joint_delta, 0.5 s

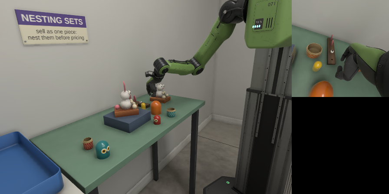R joints -2 37 106 -110 99, 373 -453 74, 1 -2 -100, -16 -99 1, 10, tips 17 29 106, 17 65 108, 6 43 74, -10 40 66. Torso joints 812. Base. Camera 899 374 376, -48 -82 -29, -85 52 -5

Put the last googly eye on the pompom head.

R584516284615432501t500500500i500500500m500500499r500500500 B500500500
